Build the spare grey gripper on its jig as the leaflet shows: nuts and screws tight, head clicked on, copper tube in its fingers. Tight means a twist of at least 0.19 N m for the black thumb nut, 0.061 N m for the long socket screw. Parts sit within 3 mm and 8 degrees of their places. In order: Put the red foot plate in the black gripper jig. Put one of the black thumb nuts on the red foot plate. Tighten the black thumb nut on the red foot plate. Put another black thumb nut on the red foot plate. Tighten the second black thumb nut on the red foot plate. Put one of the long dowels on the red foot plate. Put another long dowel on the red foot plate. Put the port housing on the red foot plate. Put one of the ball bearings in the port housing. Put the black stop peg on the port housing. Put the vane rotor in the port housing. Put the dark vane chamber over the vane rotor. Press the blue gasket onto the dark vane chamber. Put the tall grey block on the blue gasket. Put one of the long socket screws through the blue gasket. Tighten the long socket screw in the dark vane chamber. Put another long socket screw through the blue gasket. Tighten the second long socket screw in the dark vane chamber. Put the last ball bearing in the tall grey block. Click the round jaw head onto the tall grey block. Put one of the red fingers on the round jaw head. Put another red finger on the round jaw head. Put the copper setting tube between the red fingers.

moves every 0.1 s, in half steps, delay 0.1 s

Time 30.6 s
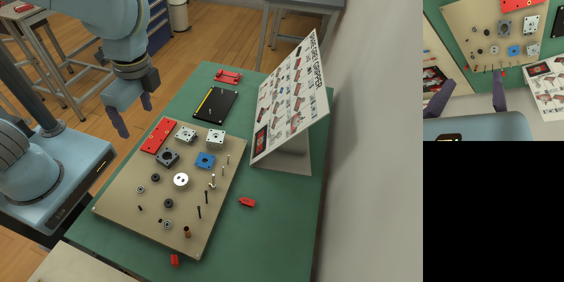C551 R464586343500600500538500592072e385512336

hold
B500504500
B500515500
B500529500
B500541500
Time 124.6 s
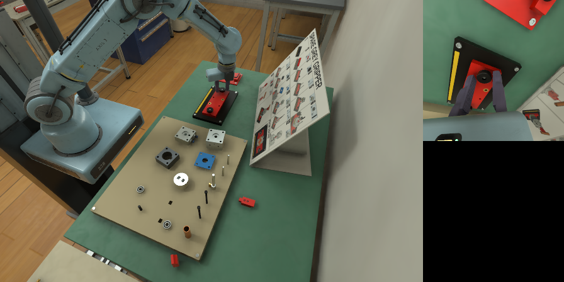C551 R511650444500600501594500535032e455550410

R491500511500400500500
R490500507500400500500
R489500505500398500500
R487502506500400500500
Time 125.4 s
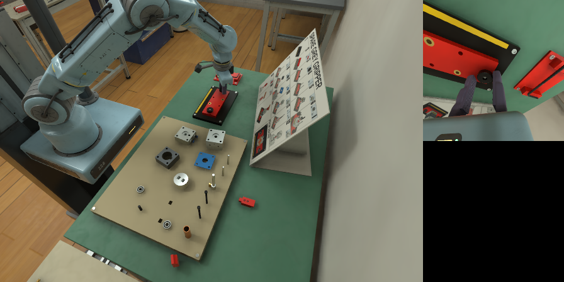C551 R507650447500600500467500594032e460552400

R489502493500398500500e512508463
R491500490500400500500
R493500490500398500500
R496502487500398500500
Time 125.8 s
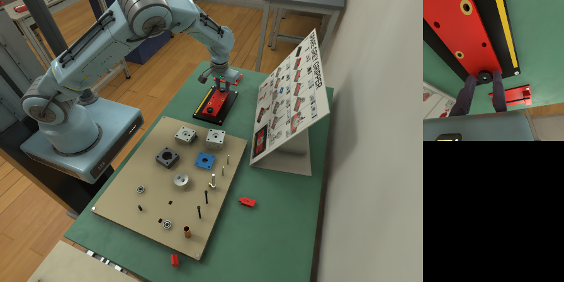C551 R505650445500600500410500544032e462553393

R498502486500400500500
R498500488500400500500
R503500489500402500500
R505500488500402500500
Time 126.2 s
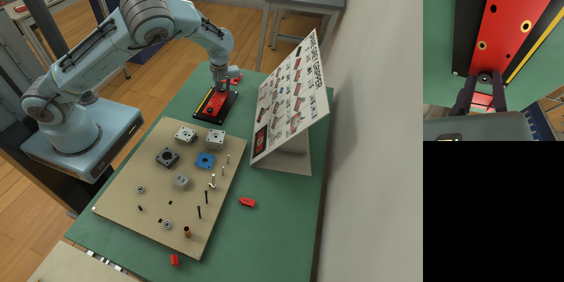C551 R504650442500600500405500469032e463555387

R507500489500404500500e512520471
R508500491500404500500
R511502495501408502500
R511500501501412502500
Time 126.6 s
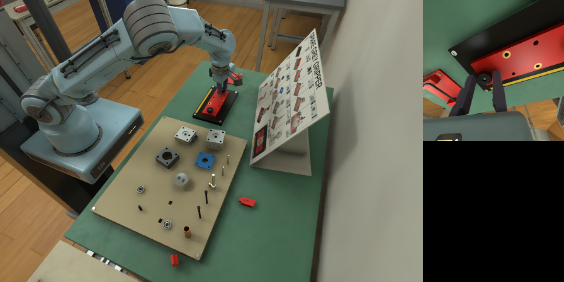C551 R506650440500600501451501413032e466559381

R509500502500440500500
R504500501500472500500
hold
hold
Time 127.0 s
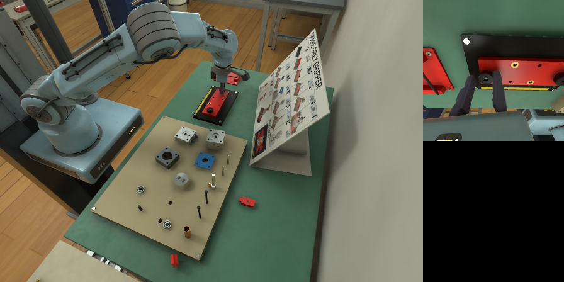C551 R508650440499600501486501401032e467561380

hold
R500500500500500500468
hold
hold
hold
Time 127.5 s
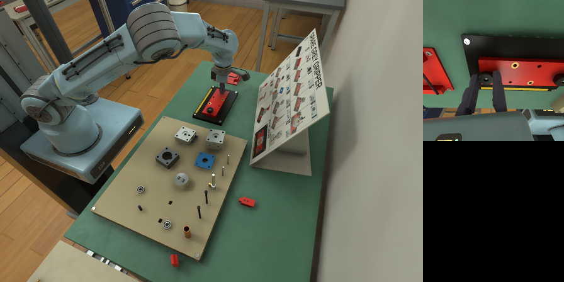C551 R508650440499600501487501401024e467561380

hold
hold
R498500501500504500500
R496500501500538500500e491482517
R492500502500576500500
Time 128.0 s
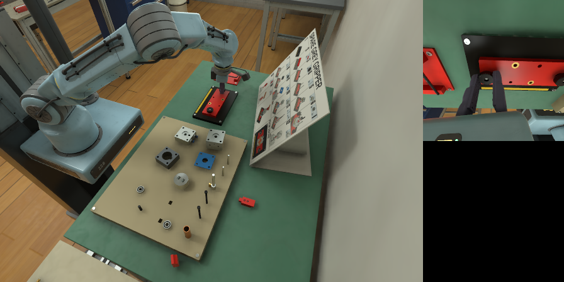C551 R508650440499600501485501401023e467561380

R491500505499594498500
R492500507499596498500
R494500508500598500500
R495500510500602500500
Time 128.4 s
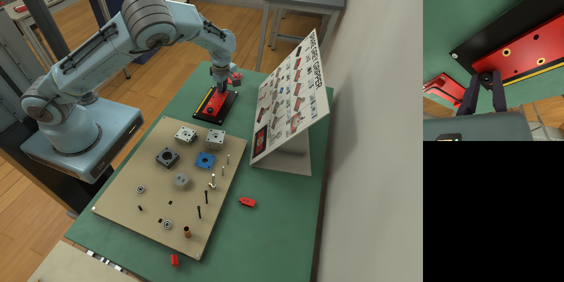C551 R506650441500600501429500430023e464556385

R497498509500602500500
R499498511500602500500
R501498510500602500500
R503498512500604500500
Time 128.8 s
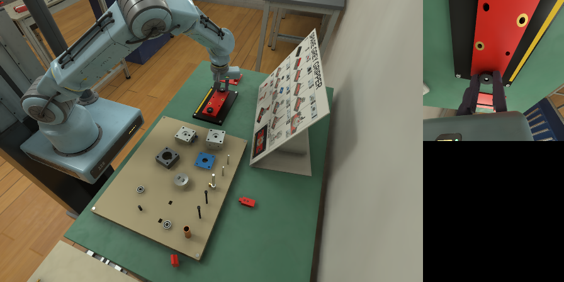C551 R505650443500600501400500500023e462553392

R507498510500604500500e492494528
R509498508500600500500e491496526
R511498507500602500500e490494528
R512496505500602500500e490494530
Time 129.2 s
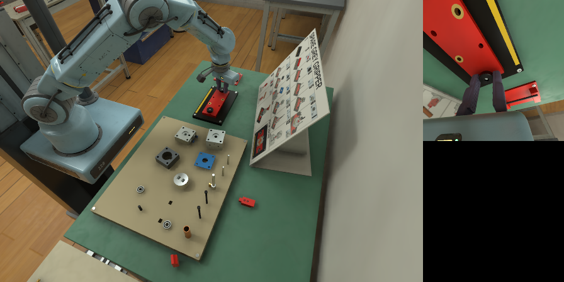C551 R506651445500600501430499571023e459551398

R513496502499602498500e488494531
R513496502499602498500
R513496500500600500500
R514496498500600500500
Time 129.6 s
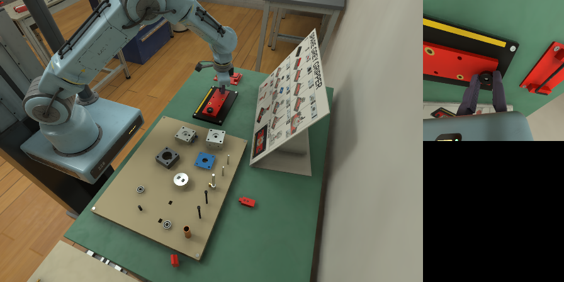C551 R508651446500600501501499600023e457550405

R513496494499604498500
R512496492499602498500
R510494491500602500500
R508494491500602500500
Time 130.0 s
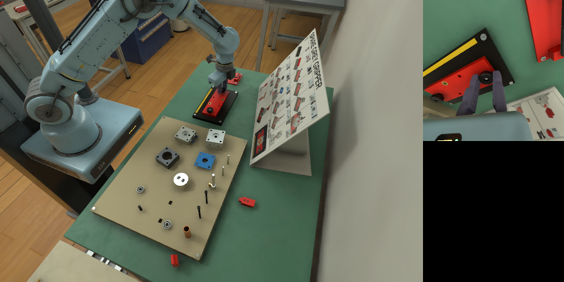C551 R510651445500600500570500571024e455550411

R503496491500604500500
R503496491502602499500e487496520
R501496489502604499500e487496520
R499498490502602499500e485496525
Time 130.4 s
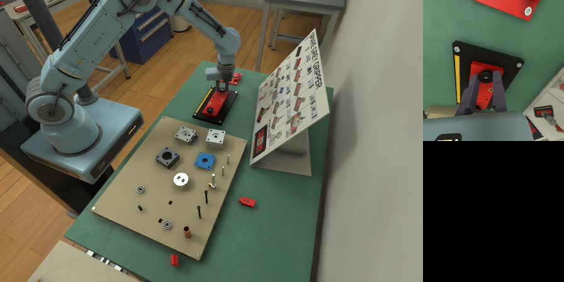C551 R511651443499600500600501501025e452549417

R500498492499600498500e483498528
R498498492500594500500
R496498493500568500500
R498500494499532498500
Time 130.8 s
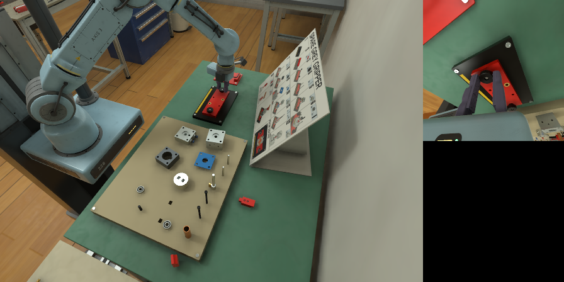C551 R510650441499600501573501432024e448549423

R499500498500514500500
hold
hold
R501500498499500498514
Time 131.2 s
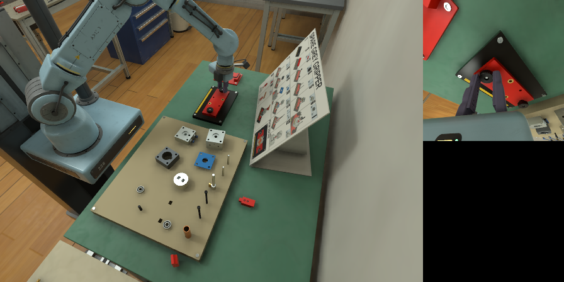C551 R510650441499600501562501421024e448549424

R501500498499500498508
R500500500500500500500
hold
R502494499
